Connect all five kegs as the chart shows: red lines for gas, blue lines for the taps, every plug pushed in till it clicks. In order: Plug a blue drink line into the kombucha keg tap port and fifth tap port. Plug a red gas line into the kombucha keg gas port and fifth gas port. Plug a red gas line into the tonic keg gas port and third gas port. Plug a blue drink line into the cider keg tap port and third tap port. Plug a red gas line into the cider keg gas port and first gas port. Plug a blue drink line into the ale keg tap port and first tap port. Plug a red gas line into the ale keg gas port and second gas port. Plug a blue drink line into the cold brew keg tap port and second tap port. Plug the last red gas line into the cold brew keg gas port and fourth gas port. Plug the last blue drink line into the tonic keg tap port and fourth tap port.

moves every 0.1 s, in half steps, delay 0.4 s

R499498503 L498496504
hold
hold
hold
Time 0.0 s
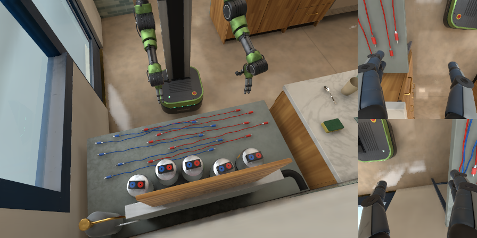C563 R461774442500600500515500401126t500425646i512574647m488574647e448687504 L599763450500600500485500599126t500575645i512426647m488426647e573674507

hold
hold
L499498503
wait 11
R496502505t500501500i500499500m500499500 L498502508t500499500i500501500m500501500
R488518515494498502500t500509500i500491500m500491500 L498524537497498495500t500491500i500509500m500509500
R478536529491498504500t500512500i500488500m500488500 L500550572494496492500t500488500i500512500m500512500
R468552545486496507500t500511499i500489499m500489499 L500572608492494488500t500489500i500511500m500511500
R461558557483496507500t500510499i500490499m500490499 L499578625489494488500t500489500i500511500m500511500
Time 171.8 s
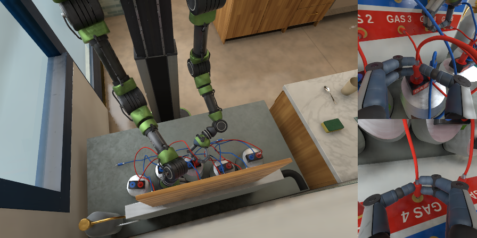C563 R492750283530595490592474529006t500488626i512511630m488512631e445680366 L517758317472517406405506529007t500511626i512489630m488487630e521701432

R501498494 L498506501
R501498490 L497510502
R503498486 L497514502
R502500484 L497516502
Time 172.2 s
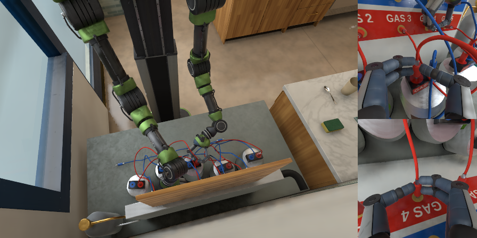C563 R492750283530595490592474529006t500488626i512511630m488512631e445679366 L517758317472517406405506529007t500511626i512489630m488487630e521701432

R502500484 L497514499
R502498484 L497516502
R502498484 L497518502
R502498482 L497518499
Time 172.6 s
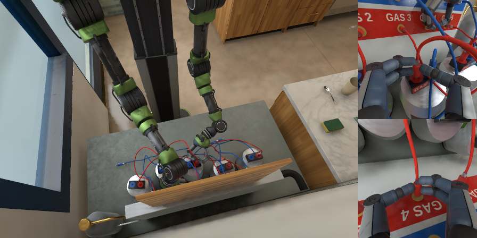C563 R493750282530595490592474529006t500488626i512511630m488512631e446678364 L517759317472517405405507529007t500511626i512489630m488487631e522701431

hold
hold
hold
hold
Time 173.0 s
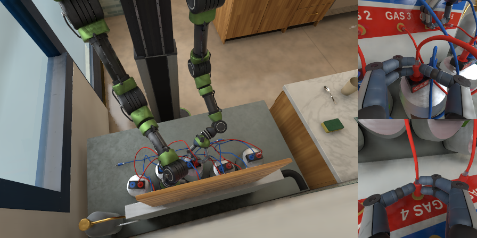C563 R493751281530595490592474529006t500488626i512511630m488512631e447676362 L517760317472516405405507529007t500511626i512488630m488487631e522701430

R501498494t500511494i500489494m500488493 L497506502t500489493i500511493m500512493
R501498497t500503498i500497497m500496496 L497504502t500497498i500503497m500504497
R499498498t500493502i500507500m500505499 Lt500507502i500494499m500496499
R499496498t500490503i500510500m500508500 L499500506t500511503i500491500m500493500
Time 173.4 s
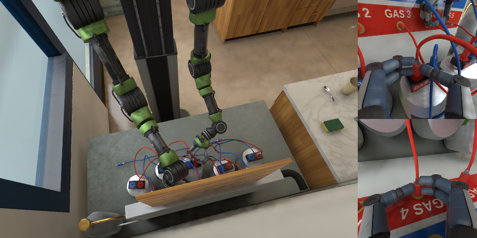C563 R493751280530595490592474529006t500488626i512511630m488512631e447676362 L517761317472517405405507529006t500511626i512488630m488487630e522701430

R493480500t500490504i500510501m500509501 L505490526t500512504i500491501m500493501
R487464506m500506501 L512472547502500499500t500509503i500493501
R485456510t500498501i500502501m500502501 L513454563505500497500t500506502i500498501
R484460513 L514442565509498496500t500503501
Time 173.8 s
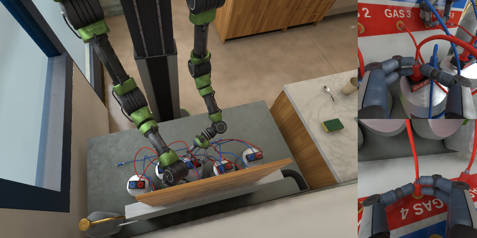C563 R493751280530595490592474529012t500485627i512514630m488515630e447676362 L517761317472517406405507530012t500514627i512485630m488484630e522701430

R490472507t500501500 L513436559516498494500t500499500i500501500
L513436552518500495500t500497499m500500499
R497498499 L513440544518500495500
L514448539514500496500
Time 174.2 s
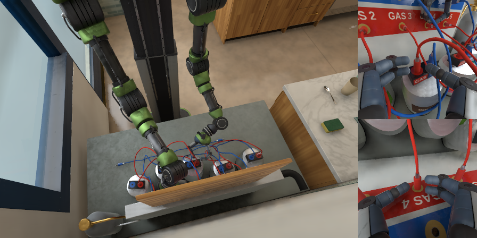C563 R491745280530595490592474529027t500477630i512522631m488521631e445679365 L519756325472520406405507530030t500525630i512478631m488479631e517700441

L508466526509500496500
L503482515
hold
hold
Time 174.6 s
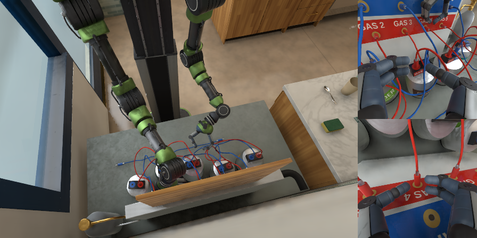C563 R490743281530595490592474529026t500478630i512521631m488521631e445679365 L521746334473531409405506530027t500523630i512479631m488479630e510698450

hold
hold
hold
hold
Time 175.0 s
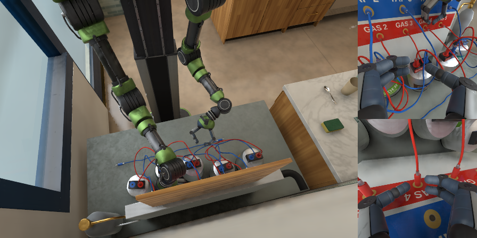C563 R490743281530595490592474529026t500478630i512521631m488521631e444679365 L522743337474534410405507530027t500523630i512479631m488479630e509698451

L500498500
hold
hold
L498500501
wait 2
R496482537493516497500 L492490510512506492500
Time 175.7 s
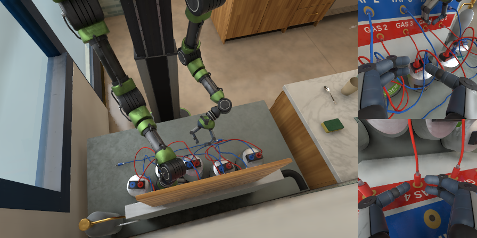C563 R490743281530595490592474529026t500478630i512521631m488521631e444679365 L522743336474534410405507530027t500523630i512479631m488479630e509698451

R487464571487534494500 L487480521525512483500
R459450597483550492500 L482470531537518476500
R425444600483558489500 L479466538542522472500
R386450585487556487500 L478468543544522468500
R363462565490552485500 L478472546544522466500
R348476546492548484500 L477480556544520461500
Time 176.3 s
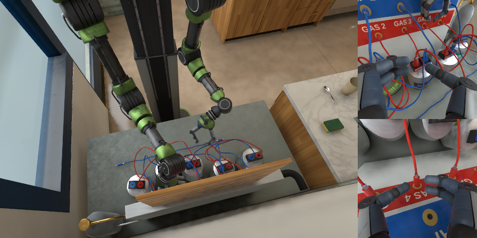C563 R489739287530594482595473518026t500478630i512521631m488521631e440688376 L521741338472544415407509535027t500523630i512479631m488479630e509698452

R341486536494546484500 L481488568540518459500
R340498530497544485500 L488512590536516457500
R340508527501544487500 L498536605531516456500
R342520526504544488500 L514568604527518461500
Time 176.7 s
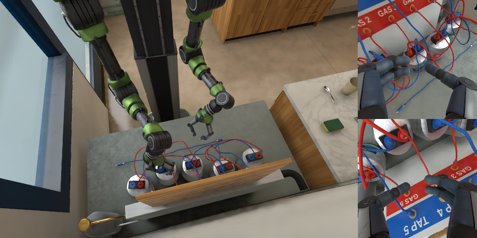C563 R470731301528589464593466489026t500478630i512521631m488521631e426697393 L518736346473570434415515551027t500523630i512479631m488479630e513698453

R346532525508546490500 L529592591523518466500
R355552527511548491500 L542612570523520473500
R365570528513548494500 L547620553521520477500
R382594533517548496500 L552624538521520477500
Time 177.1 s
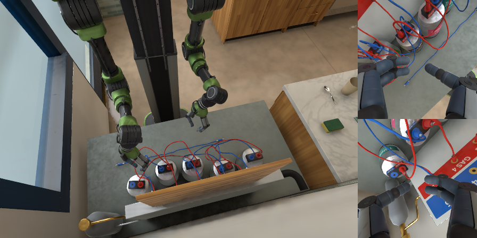C563 R441731306525586455583457465026t500478630i512521631m488521631e416700404 L516740362488587453426524563027t500523630i512479631m488479630e514696462

R400610538517548501500 L555626528521520477500
R423628544518548502500 L561626519521522477500
R442638546518546505500 L565624512521522477500
R463644549519544507500 L572618500519524478500
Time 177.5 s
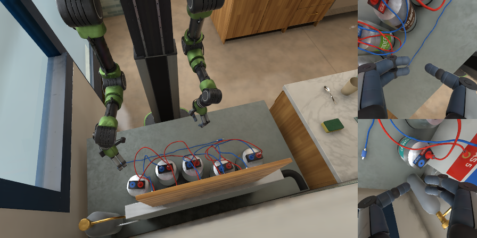C563 R415741310518588455567456440026t500478630i512521631m488521631e413701410 L524760375498594465439527575027t500523630i512479631m488479630e513695463

R479646548518540509500 L580610487519524478500
R492644549519538511500 L590588469516526477500
R501640548517536511500 L593564455514526478500
R506616542514530510500 L583536452511522481500
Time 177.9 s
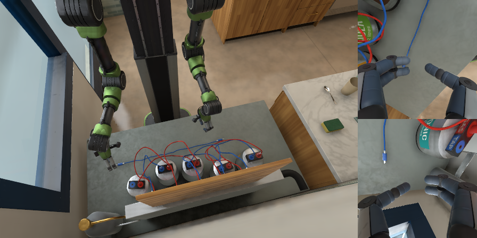C563 R402764318505592462547464419026t500478630i512521631m488521631e412701410 L535783378508597477453524585027t500523630i512479631m488479630e515698452

R506588534512522507500 L565516457509516484500
R504550521508512504500 L538504475503510491500
L517498489501504494500
hold
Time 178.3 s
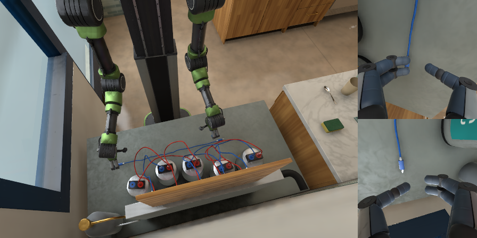C563 R400790326491596473528476407026t500478630i512521631m488521631e412700404 L551798372517597484471520593027t500523630i512479631m488479630e521701435

hold
hold
hold
hold
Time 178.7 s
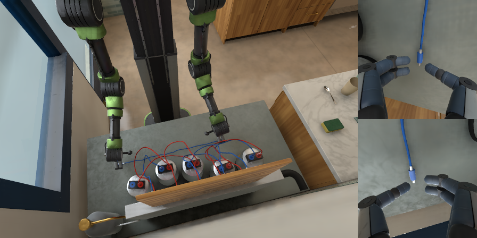C563 R400799329486597478521481404026t500478630i512521631m488521631e412700400 L558800368521597486477519596027t500523630i512479631m488479630e522701430

hold
R501500502
R501500502
hold
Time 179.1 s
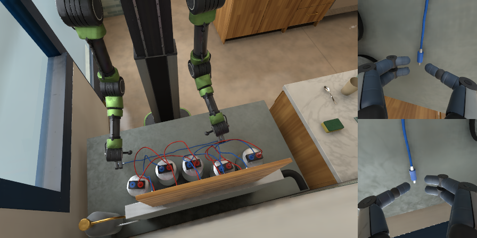C563 R400799329486597478521481404026t500478630i512521631m488521631e412700400 L558800368522597486477519595027t500523630i512479631m488479630e522701430

R500498500
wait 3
R499520503508500502500 L503522501509498503500
R501542504517498503500 L504542499518496505500
R499554503518496505500 L506554498519494504500
R501554502515498504500 L503552498517496503500
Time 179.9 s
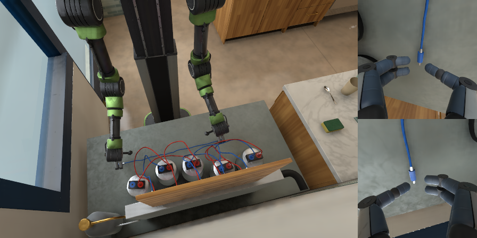C563 R401799329486597478521481404026t500478630i512521631m488521631e412700400 L558800368522597486477519595027t500523630i512479631m488479630e522701430

R499544503 L501544502
R501532504 L499534503
R499518506
R499506506 L499506506500498500500
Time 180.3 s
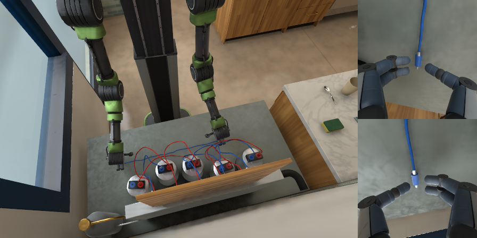C563 R400807330485598486523490403026t500478630i512521631m488521631e413696386 L558807368520598495474510596027t500523630i512479631m488479630e527700417

L499504503
Rt500498501m500500499
Rt500497501 Lt500502502
Rt500503501i500495499m500495499 L500502500t500498502i500504500m500504501
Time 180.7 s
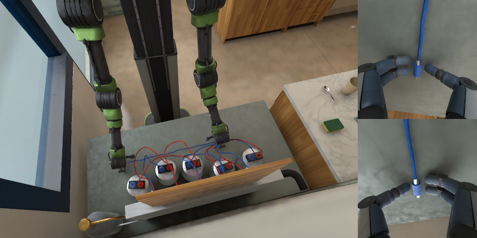C563 R400812330484598488523492403025t500479629i512521631m488521631e413693378 L558812368519598498474507596026t500521629i512479631m488479630e529699412

Rm500495500 Lt500497502i500505500
R501502502500498500500i500495499 Lt500496501i500505500m500505500
Rt500504501i500495500m500495500 Lt500496501i500505500m500505500
Rt500504501i500495500m500495500 Lt500496501i500505500m500505500
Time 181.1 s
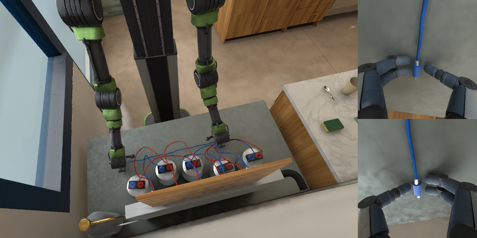C563 R400812330484598489523493403025t500479628i512521631m488521630e413693378 L558812368519598499473506596025t500521628i512479631m488479630e529699412

Ri500495500m500495500 Lt500496501i500505500m500505500
R500500500t500498501i500495500m500501500 Lt500501501i500505500m500500499
Ri500498500m500501500 Li500505500
Rt500506497i500496498m500494497 Lt500497498i500502498m500504498
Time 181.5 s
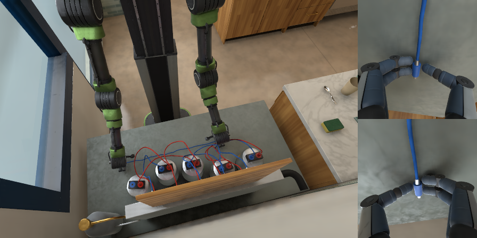C563 R400812330484598489524493403013t500484628i512515630m488515630e413693378 L558812368519598499473506596014t500516629i512485631m488485631e529699412

Rt500513493i500492495m500489495 Lt500489494i500506496m500509496
Rt500517488i500488492m500486492 Lt500483489i500510493m500513493
Rt500516489m500486492 Lt500484489i500512493m500514493
Rt500514491 Lt500485490
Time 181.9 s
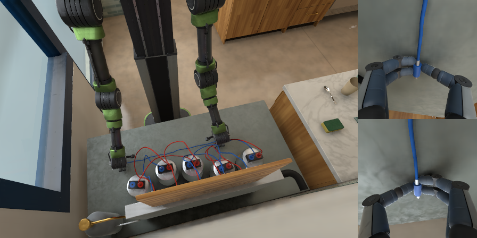C563 R400812330484598489524493403011t500485629i512511631m488515631e413693378 L558812368519598499473507596011t500515629i512489631m488485630e529699412

hold
hold
hold
hold
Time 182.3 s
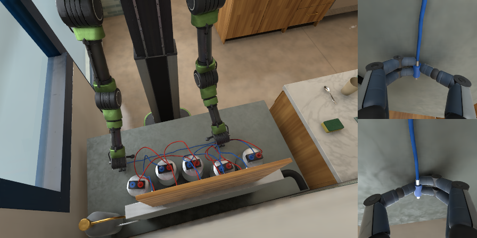C563 R400812330484598489524493403006t500489626i512511630m488513630e413693378 L558813368519598499473507596007t500512627i512489630m488487630e529699412

R499498503
hold
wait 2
R501484519497500499500 L491484518497500499500
R501466533494500499500 L483466535494500499500
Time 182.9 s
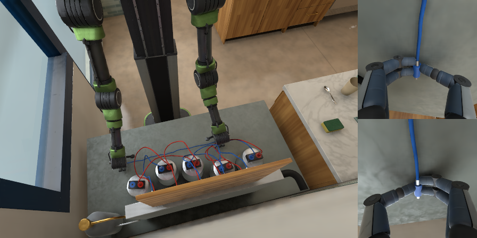C563 R400812330484598489524493403006t500488626i512511630m488513630e413693378 L558812368519598498473507596007t500512627i512489630m488487630e529699412

R502454549494500499500 L477452549493500497500
R497448572493502497500 L466440568493504497500
R492446597495504496500 L451432585493508500500
R487438585492514488500 L439412574488520501500
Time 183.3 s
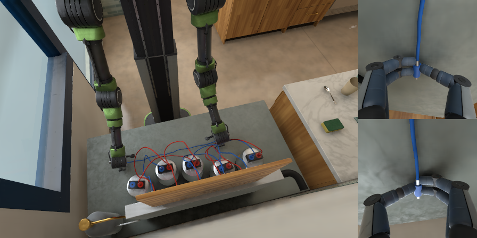C563 R401809333484598487524491403006t500488626i512511630m488513630e413696387 L557809371520598497473508596007t500512627i512489630m488487630e527700418

R482428548488526479500 L434388542481534501500
R485418510483536471500 L435370510477544501500
R491414489481540467500 L435364493475550502500
R499408481479542466500 L435362486475550502500
